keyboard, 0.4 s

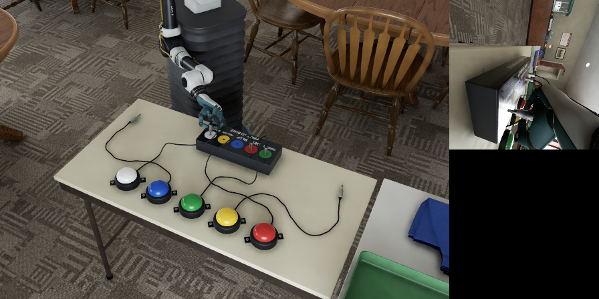R -57 1224 1422, -15 53 -84, 98 -4 -20, 10, tips 17 29 106, 18 65 108, 6 44 73, -10 40 66, -22 40 58. Base. Camera 1315, 0 68 73, 100 0 0

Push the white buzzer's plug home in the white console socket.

> a1 r22 s4 x7 thumb 1 6 -2 index 1 -5 -2 middle 0 -1 0 ring 0 0 -1 little 0 -1 0
